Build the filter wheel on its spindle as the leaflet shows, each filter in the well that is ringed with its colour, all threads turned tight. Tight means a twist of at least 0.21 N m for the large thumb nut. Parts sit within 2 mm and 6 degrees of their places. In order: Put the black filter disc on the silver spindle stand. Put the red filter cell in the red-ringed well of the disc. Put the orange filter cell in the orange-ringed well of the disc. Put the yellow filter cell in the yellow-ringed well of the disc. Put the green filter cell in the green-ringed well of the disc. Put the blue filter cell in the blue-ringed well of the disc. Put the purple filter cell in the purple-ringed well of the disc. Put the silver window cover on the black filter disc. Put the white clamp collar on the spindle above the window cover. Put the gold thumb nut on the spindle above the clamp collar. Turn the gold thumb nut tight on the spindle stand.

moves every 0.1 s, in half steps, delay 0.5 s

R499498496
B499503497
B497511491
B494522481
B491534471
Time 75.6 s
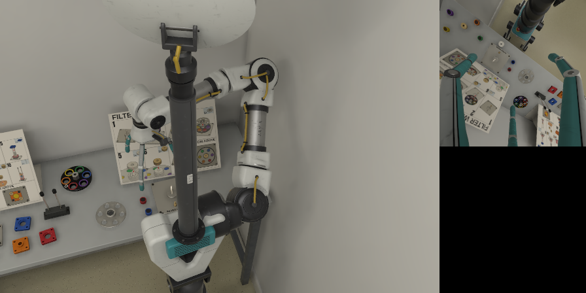C550 R455801480500600500408500461175t500404700i583548700m417548700e540731511

R486498491 B488544463
B486552456
B484558450
B483563445
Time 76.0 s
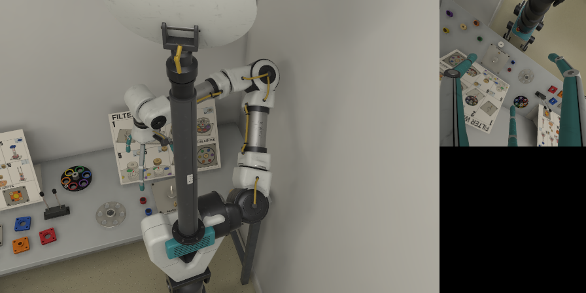C550 R455801478499600499407499464175t500404700i583548700m417548700e539730507

B483565443
B483566442
B483565443
B484562446
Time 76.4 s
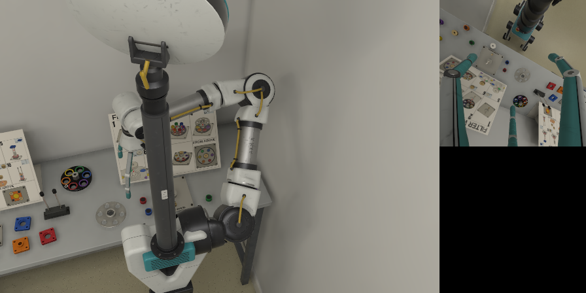C550 R445801469500600500403500476175t500404700i583548700m417548700e531730487

B486557451
B487550457
B489541464
B491532472
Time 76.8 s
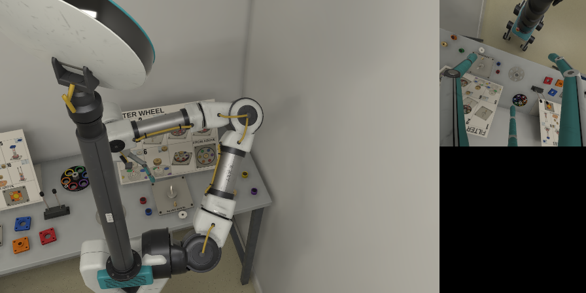C550 R432801459500600500400500492175t500404700i583548700m417548700e523730462

B494521481
B497510491
hold
hold
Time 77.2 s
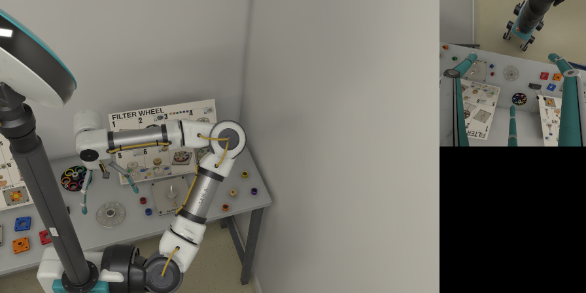C550 R421801453500600500400500505175t500404700i583548700m417548700e513731444

hold
hold
hold
hold
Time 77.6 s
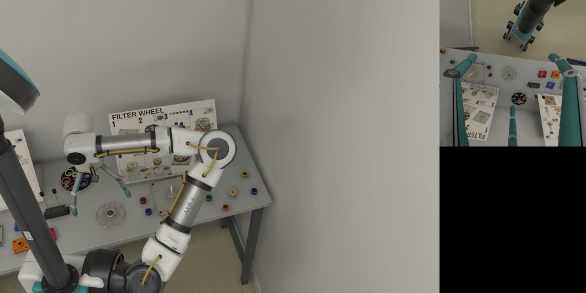C550 R418801451500600500400500509175t500404700i583548700m417548700e510731439

R484508509t500504500i496498500m504498500 B500500500
R478518523500504500500t500510500i492495500m508495500
R467536544500508500500t500512500i490494500m510494500
R456548562500512500500t500511500i490495500m510495500
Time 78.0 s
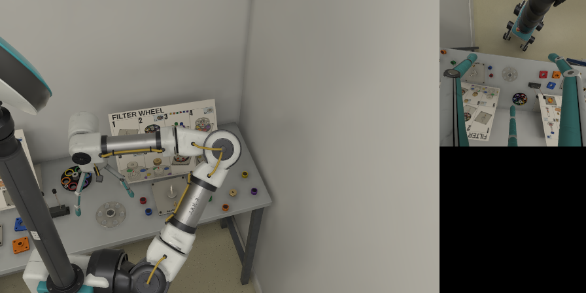C550 R420801451500600500400500509175t500404700i583548700m417548700e510731439

R446560577500516500500t500511500i490495500m510495500
R438568586501518499500t500511500i491495500m509495500e440530550
R435572592501522499500t500511500i491494500m509494500e434532549
R434574593503524500500t500511500i491494500m509494500e431534546
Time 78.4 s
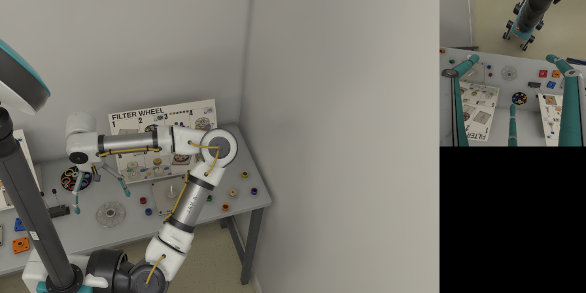C550 R417803454500600500401500510160t500414700i575543700m425543700e507732442

R434574593503526500500t500511500i491494500m509494500e433538545
R434574593503528500500t500511500i490495500m510495500e429542544
R434574593503528500500t500511500i490495500m510495500e425544542
R434576593503528500500t500511500i490495500m510495500e425548539
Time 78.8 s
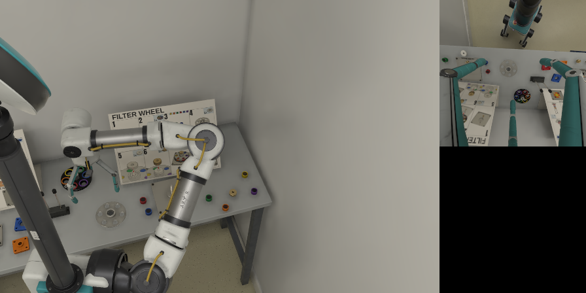C550 R409813467500600499402501520132t500428700i563536700m437536700e498736450

R435576595503528500500t500511500i490494500m510494500e422552536
R435578592501528501500t500512500i490494500m510494500e418558535
R435578592501526501500t500512500i490494500m510494500e417560530
R437580591503526500500t500512500i490494500m510494500
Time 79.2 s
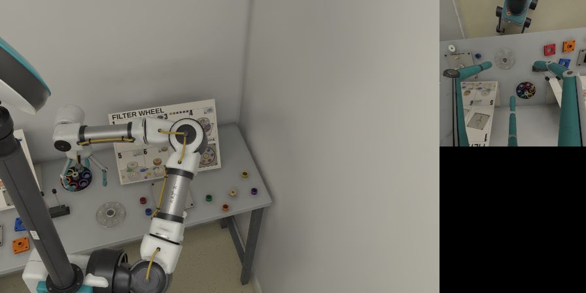C550 R399825483500600499406501534103t500443700i550529700m450529700e485742457

R438580589503524500500t500512500i490494500m510494500
R438584586503522500500t500513500i489494500m511494500
R441588587503516500500t500506500i489494500m511494500
R443590582503510500500t500505500i495497500m505497500
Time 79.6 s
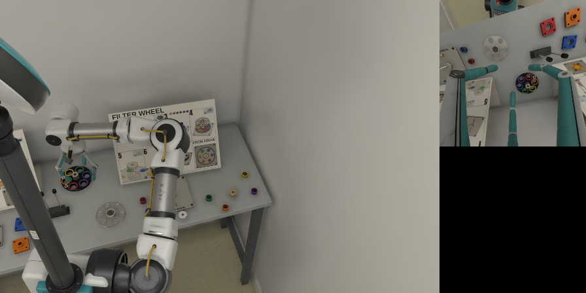C550 R389838498500600499412501548074t500458700i538522700m462522700e472751463

R449590571t500503499i498499499m502499499e402588500
R456588559t500508498i494496498m506496498e410582493
R470576541t500501500i499499500m501499500e432566491
R482562525
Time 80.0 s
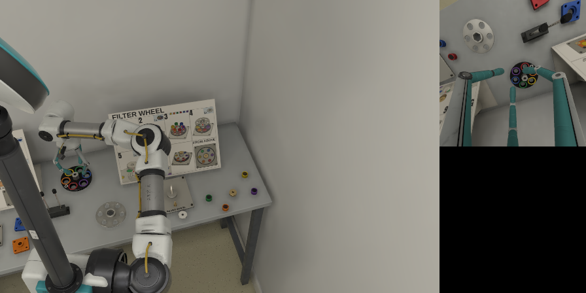C550 R379851512500600499419501558043t500473700i525515700m475515700e457763466

R491538511i502501501m498501501
hold
R497506500t500499500
hold
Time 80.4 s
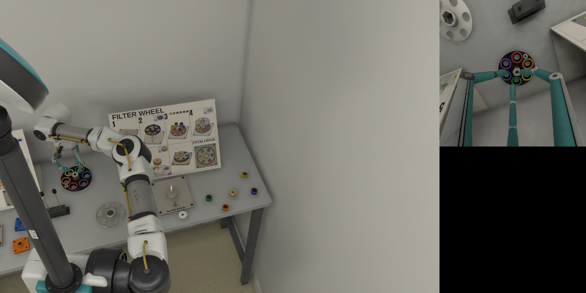C550 R372866523500600499420501560031t500479699i519511699m481511699e442776466

hold
R500498497
hold
hold
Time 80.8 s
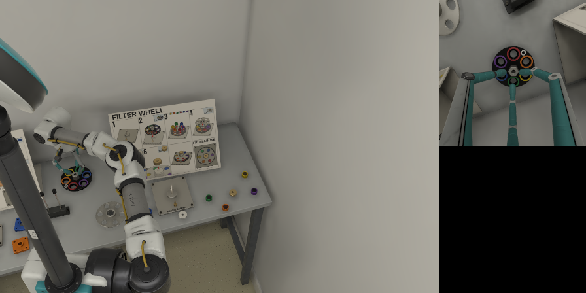C550 R371871525500600500420500560036t500476700i521512699m479512699e439780466

R502494496
hold
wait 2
R499498496
hold
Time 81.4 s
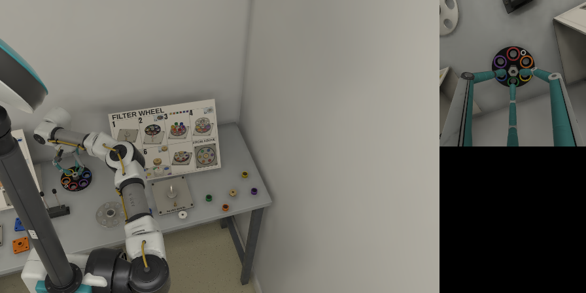C550 R371871525500600500420500560036t500475700i521512699m479512700e440780466

hold
R499504496
R496508493
R496514490
R495516488
R496524490
R497532494
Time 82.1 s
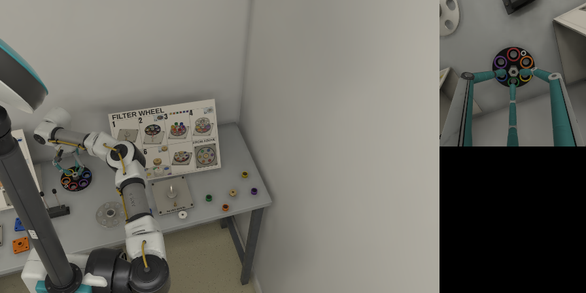C550 R371871524500600500420500560036t500475700i521512699m479512699e440779466

R497534497
R499530499
R500522497
R500514497
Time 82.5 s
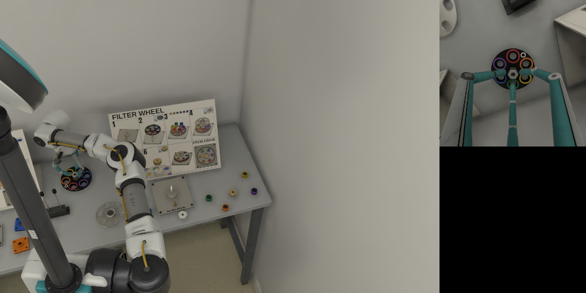C550 R370873523500600500420500560036t500475700i521512699m479512699e440781466

hold
hold
hold
Rt500505500i496498500m504498500
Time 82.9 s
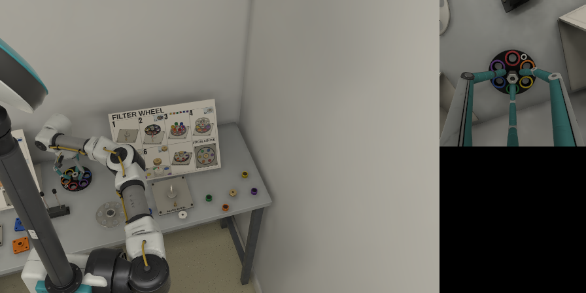C550 R370879523500600500420500560036t500475700i521512699m479512699e439784466

hold
Rt500505500i496498500m504498500
R500502497t500505500i496498500m504498500
Rt500505500i496498500m504498500
Rt500505500i496498500m504498500
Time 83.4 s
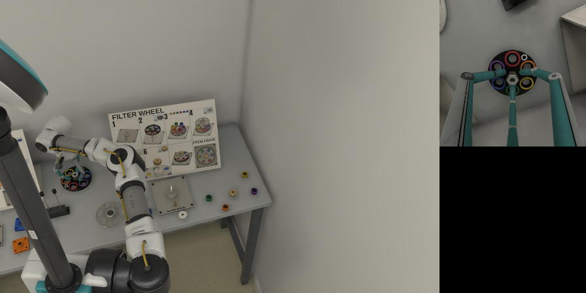C550 R370879523500600500420500560036t500475700i521512699m479512699e439785466

Rt500505498i494496498m506496498
Rt500507497i491495497m509494497
R500492497i491494497m508495497
R500472497t500509498i491495497m510494497e499478499
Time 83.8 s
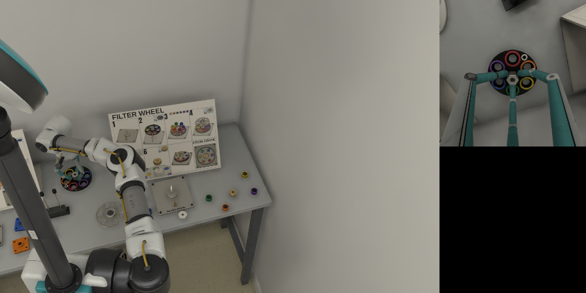C550 R370879523500600500420500560025t500482700i517510700m484510700e439785466

R503440494t500510497i489494496m511493496e508458500
R509404492t500511497i488493496m513492495
R524382478t500511496i487492495m514491494
R544376465500494500500t500512496i485491495m515490494
R569390448500488500500t500513496i484490494m517489493e607412505
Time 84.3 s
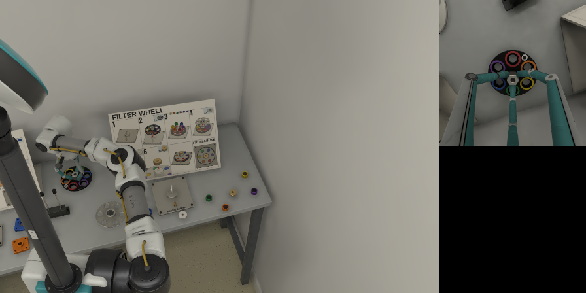C550 R370879523500600500420500560020t500484699i514509699m486508699e440784466

R592416429499478501500t500514495i483489493m518488492e632418502
R608444417499470501500t500515495i481488492m519487492
R620470415497464500500t500516494i480488491m521487491
R628486421499460499500t500517494i479487491m522486490e648470484
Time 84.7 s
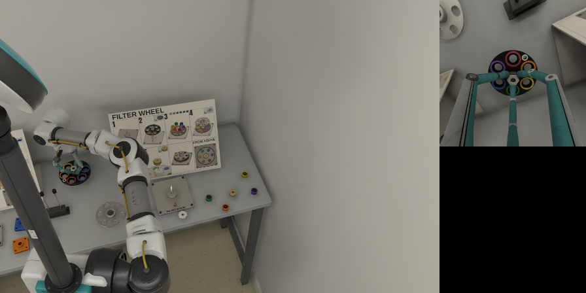C550 R373863521500600500420500559019t500485699i514509699m486509699e446773467

R635494434499458499500t500518493i478486490m523485489e643480478
R641496447499456499500t500519493i476485489m524484489e641488471
R646496464499454499500t500520493i475485489m526484488e640496464
R647498480499452499500t500521492i474484487m527483487e636508459
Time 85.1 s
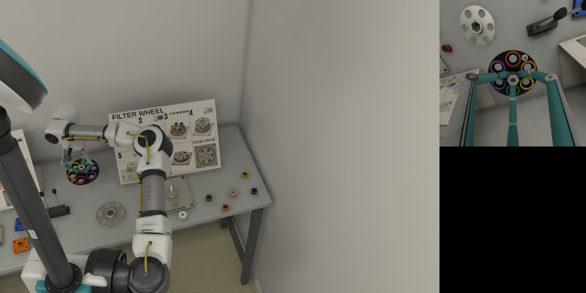C550 R389853510500600501412499548019t500485699i514509699m486508699e469761466

R649498494499452499500t500522492i472483487m528482486e627510455
R647498504499452499500t500523491i471482486m529481485e618514451
R648496508499454499500i470481485m531481484e613514446
R647498512499456499500t500525490i469481484m532480483e607518442
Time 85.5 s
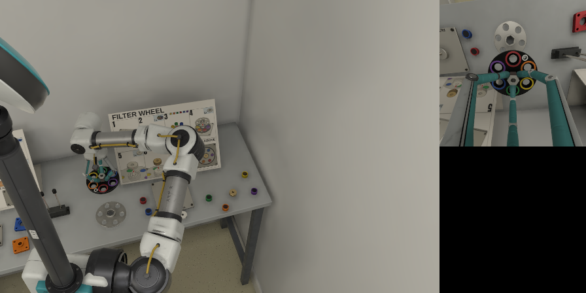C550 R411852501500600501403500525018t500486698i513509699m486508699e492758462

R648500514500458500500e603520438
R644504515500462500500e592522440
R637512513501466499500e580522443
R614520509500474497500
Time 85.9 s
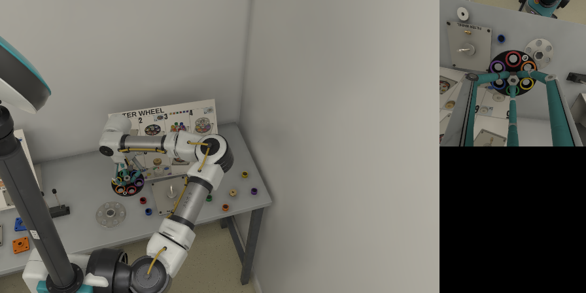C550 R435853501500600500400500499018t500486698i513509699m486508699e512759454

R582530506500482497500
R547528503
R520518501
hold
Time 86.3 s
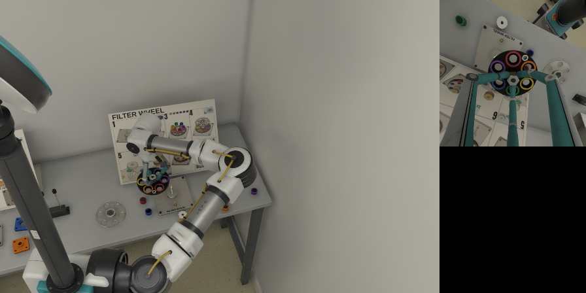C550 R458854503499600500402499478018t500486698i513509699m486508699e527762444

Rt500518493i478486489m525488488
R499502499
Rt500492504i508504505m494506505
Rt500495504i504501504m497503504
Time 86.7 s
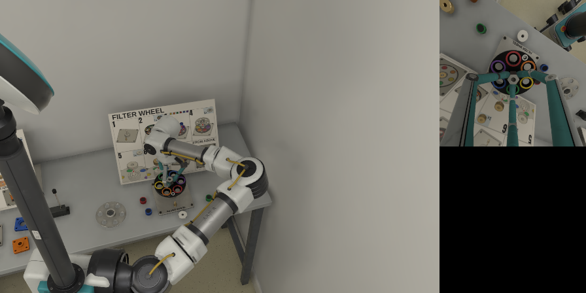C550 R469858504500600500405500470000t500495695i503503694m495501695e532766440

Rt500497504i503501504m499502504
Rt500502501i499499501m502499501
Rt500504500i497498500m504498500
Rt500499500i501501500m499501500
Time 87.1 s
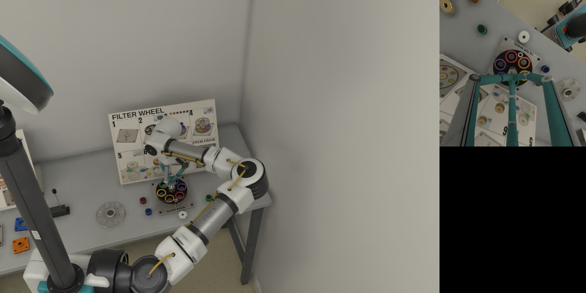C550 R469859504500600500404500470000t500494696i503503696m494501696e532766440

Rt500493500i507504500m493504500
Rt500487500i512507500m489507500
Rt500486500i513507500m487508500
Ri509505500
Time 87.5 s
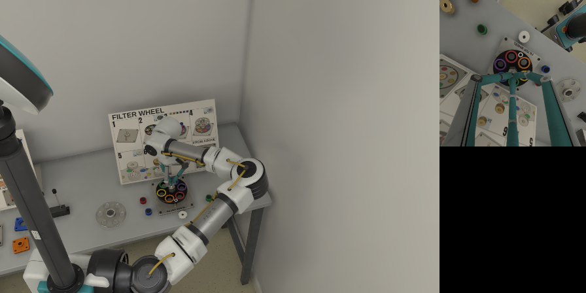C550 R469859504500600500404500470001t500493699i506503699m494503700e532766440

hold
hold
R497506500500494500500
R496518501500486500500
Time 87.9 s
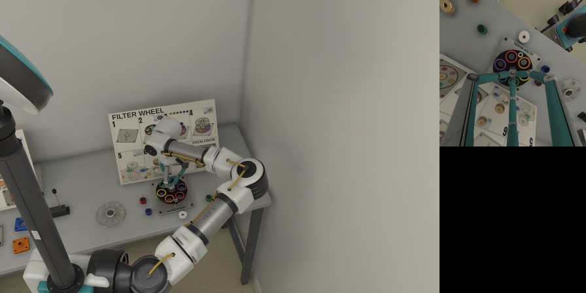C550 R469859504500600500404500470026t500480699i517510699m484509700e532766440

R496532501500484500500
R497542500
R497546500
R499544499
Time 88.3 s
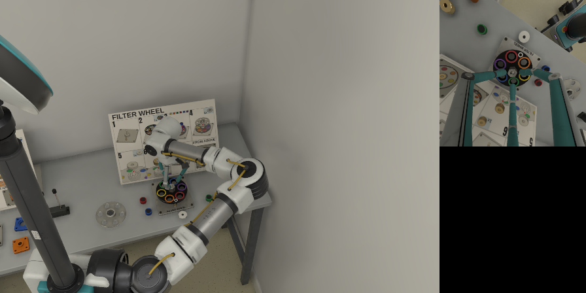C550 R469859504500600500405500470036t500476700i521512699m479512700e532766440

R499536499
R497526497
R499516499
hold
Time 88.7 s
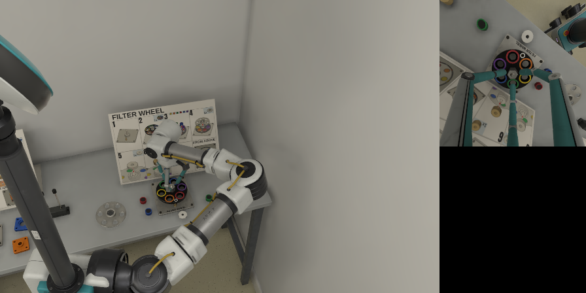C550 R469865505500600500407500464036t500476700i521512699m479512700e532769442

hold
R497498497
hold
hold
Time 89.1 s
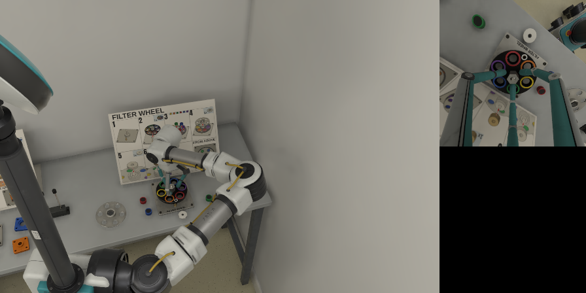C550 R469870505500600500407500463036t500476700i521512699m479512700e532772442

hold
hold
R496498498
R494498500
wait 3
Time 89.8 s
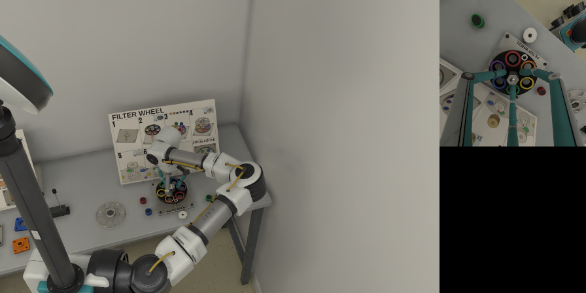C550 R469871505500600500407500463036t500476700i521512699m479512700e532772442

Rt500501500i499499500m501499500
Rt500505500i496498500m505497500
hold
Rt500505500i496498500m505497500
Rt500505500i496498500m505497500
Rt500505500i496497500m505497500
Rt500500499i496497500m505497500
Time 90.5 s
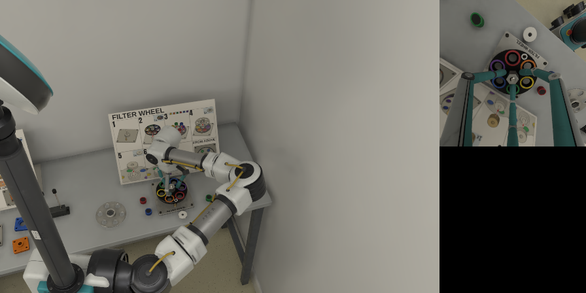C550 R469871505500600500407500463035t500477700i521512699m479512700e532773443

Rt500508497i492495497m509495496
Rt500518493i479488491m521488490
Rt500528489i468482484m532482483
Rt500528489i467481483m533481483
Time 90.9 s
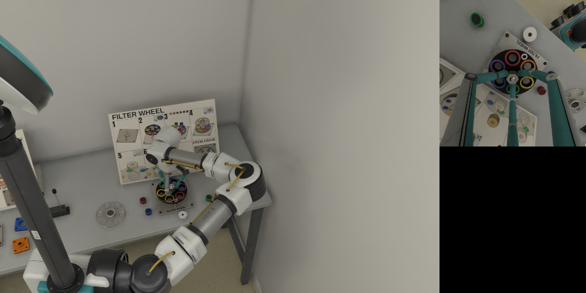C550 R469871505500600500407500463022t500482700i516509700m486508700e532773443

R497494497503502500500
R497492494504504499500t500526490m533480483
R498490491507508499500
R498490491507512499500e508490490
R498492491507512499500e508492490
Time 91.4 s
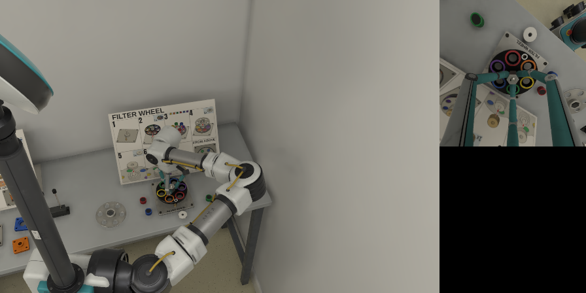C550 R469871505500600500407500463018t500485698i514509699m488507699e532773443

hold
hold
hold
hold
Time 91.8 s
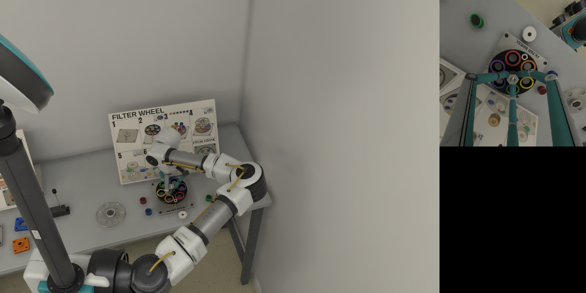C550 R469870505500600503406501467018t500484698i513508699m487507699e533772442

R499496496499498501500
R500498497498496504500
R500502497i469480484m534481482
R500504497
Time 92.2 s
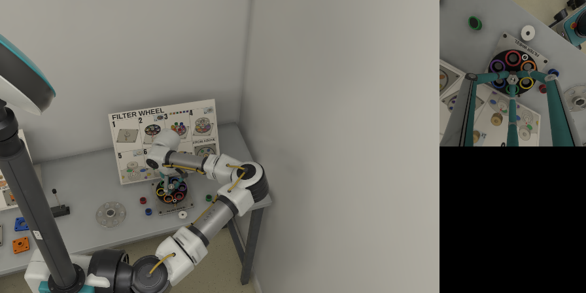C550 R469870504501600505405502470018t500484698i513509699m487507699e533771441

R499508496
R499512496
R499512496
R499512496
R499508496
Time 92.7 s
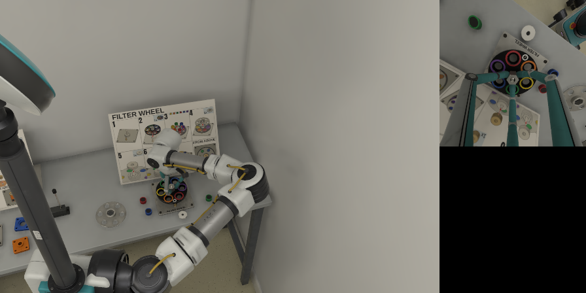C550 R469871504499600504405500469018t500484698i513509699m487507699e534772441

hold
hold
Ri469479484
hold
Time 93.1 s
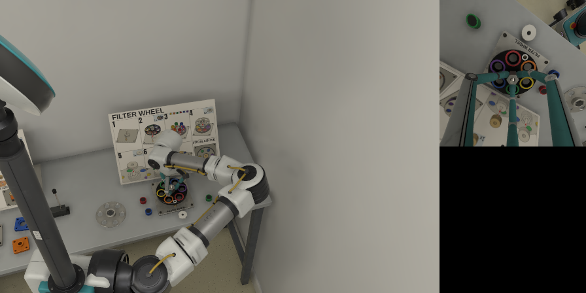C550 R469873504499600504405500468018t500484698i513509699m487507699e534773441

hold
R497496497
hold
hold
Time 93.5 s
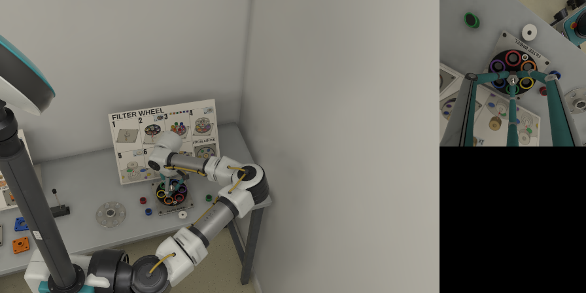C550 R469874504499600504405500468018t500484698i513508699m487507699e534773441

hold
Rt500516495i481487491m522488490
Rt500503499i497498499m504498499
Rt500499500i501500500m499500500
Rt500499500i501501500m499501500
Rt500499500i501501500m499501500
Rt500498500i502501500m499501500
R499498499t500494500i505502500m494504499
Rt500493500i505502500
Rt500496501m496503500
hold
R499490499
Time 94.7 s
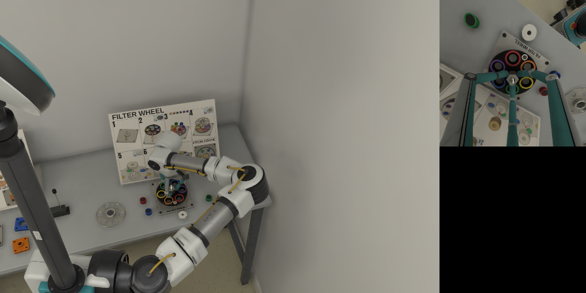C550 R469874504499600504405500468024t500481699i515510699m485508700e534773441

R497474497
R496448496500502500500
R490420495499510501500
R476400492497522500500i501500500e493456495
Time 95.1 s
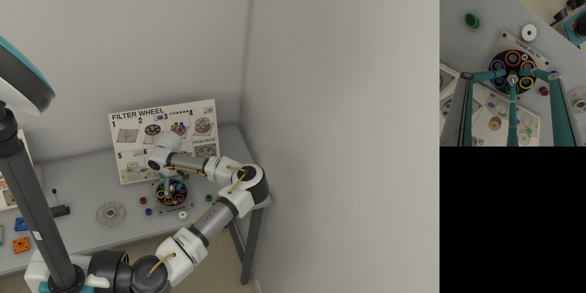C550 R469874504499600504405500468036t500475700i520512699m479512699e534773441

R452392487497534500500e477442505
R423404478496544498500
R394438470496550498500
R381480468494554500500
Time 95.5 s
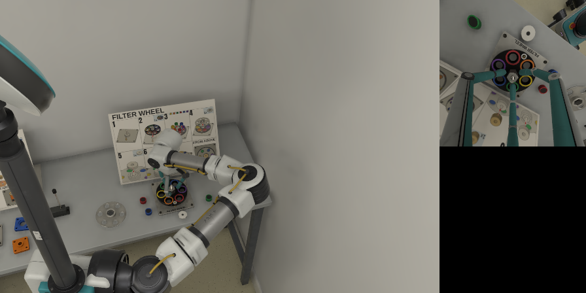C550 R469868504499600504405500470036t500475700i520512699m479512700e534771440

R387534468496554501500e434500552
R406576472496550501500e443520550
R436600480497544500500
R461604487497536500500
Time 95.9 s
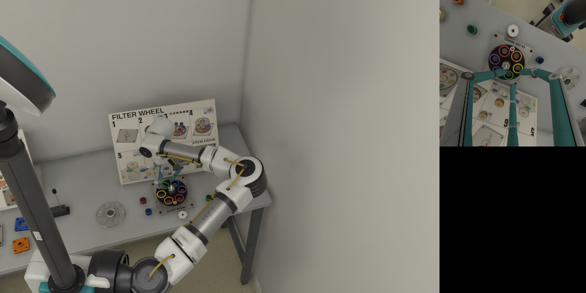C550 R459853502499600503400500490036t500475700i521512699m479512700e529762442

R480590493499526501500
R490568495500516500500
R494538497
hold
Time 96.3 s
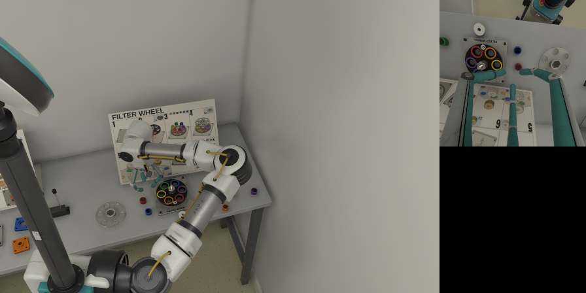C550 R443861497500600500402500518036t500475700i521512699m479512700e519763451

hold
R499500499
hold
hold
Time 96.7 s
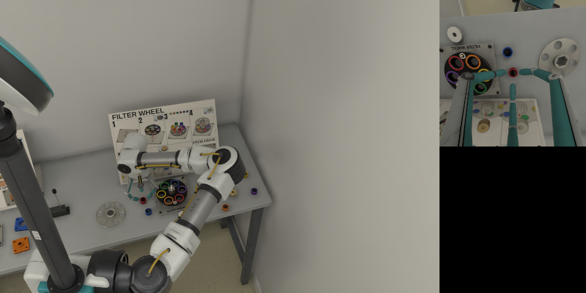C550 R441874497500600499404500530036t500475700i521512699m479512700e516770454

hold
R497506500e499500501
R497514500
R497522500501500501500
R497528500
R499524499
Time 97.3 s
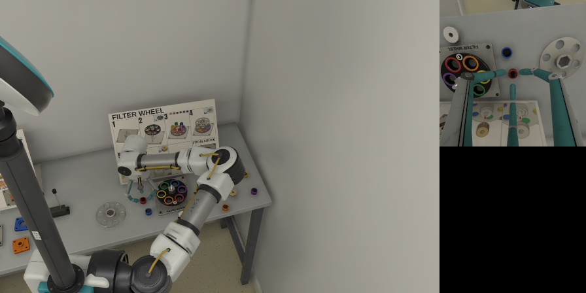C550 R441875497500600500405500530036t500475700i521512699m479512700e516770454

R499518499500500500500
hold
hold
hold
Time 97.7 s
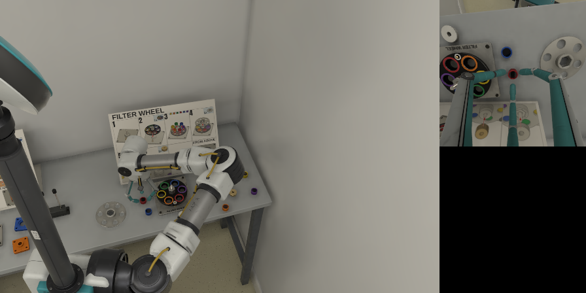C550 R441877497500600500405500530036t500475700i521512699m479512700e516771455

hold
Rt500506500i496498500m504497500
hold
Rt500506500i496498500m504497500
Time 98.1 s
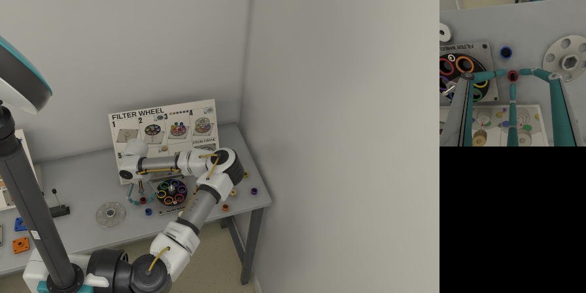C550 R441880497500600500405500530036t500475700i521512699m479512700e515773455

R499498499t500506500i496498500m505498500
Rt500506500i496498500m505498500
Rt500501500i500500501m501500500
Rt500504498i494497498m505496498
Rt500508497i489493496m511493496
